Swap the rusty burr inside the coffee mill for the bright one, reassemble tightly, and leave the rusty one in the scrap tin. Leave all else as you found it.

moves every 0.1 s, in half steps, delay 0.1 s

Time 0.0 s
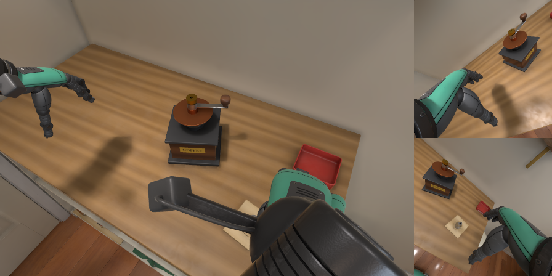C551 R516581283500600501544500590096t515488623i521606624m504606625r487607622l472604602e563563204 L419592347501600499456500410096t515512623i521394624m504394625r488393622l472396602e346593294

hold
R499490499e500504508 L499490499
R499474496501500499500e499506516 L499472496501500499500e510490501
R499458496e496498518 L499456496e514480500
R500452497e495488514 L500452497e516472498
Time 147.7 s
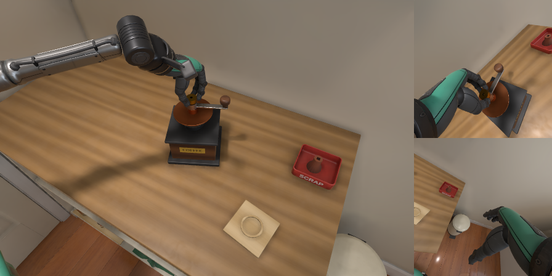C551 R557571253500600501570500572096t515488623i521606624m504606625r487607622l472604602e572564165 L484601368500600500430500428018t515470624i524437625m505436625r490459557l478458551e389558317

L496502501499604499500
L496502501499604499500e534496514
L497500503499606499500
L497500503497610500500
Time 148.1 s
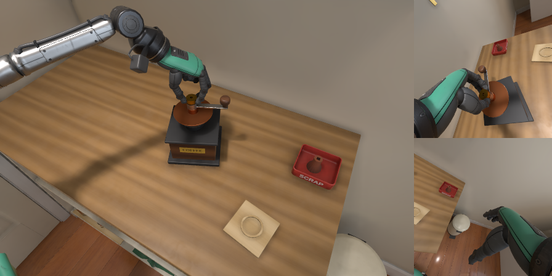C551 R557571253500600501570500572096t515488623i521606624m504606625r487607622l472604602e572564165 L483601368499600501400500493018t515470624i524436625m505436625r490457556l478458551e391560318

L499500501497612500500
L500500503497602500500
L500498500497582500500e605496512
L500498500497552500500
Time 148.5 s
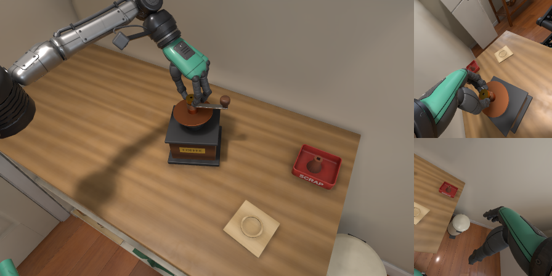C551 R557571253500600501570499572096t515488623i521606624m504606625r487607622l472604602e572564165 L484601368500600500421500562019t515470624i524436625m505436625r490457556l478458551e410559323

L500498500499524501500
hold
hold
L499498499500500500500t499474490
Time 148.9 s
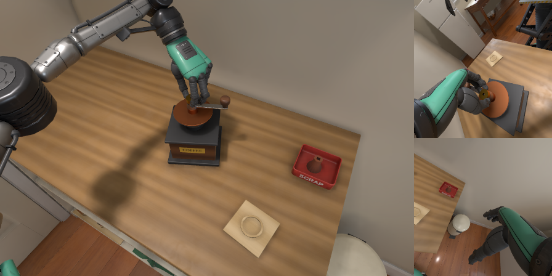C551 R557571253500600501570499572096t515488623i521606624m504606625r487607622l472604602e572564166 L484601368500600500432500574019t516470624i524436625m505436625r490457556l478458551e420559324

hold
hold
hold
L500498500500502500500t500487496i499507498m500507497
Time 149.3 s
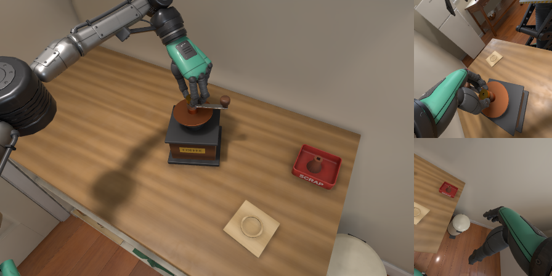C551 R557571253500600501570500572096t515488623i521606624m504606625r487607622l472604602e572564166 L483601368500600500432500574019t515470624i524436625m505436625r490457556l478458551e419559324

Lt501500500i500500501m500501500
L500498500500504500500t500501500i500499500m500499500
L500500500500508500500
L500500500500526500500
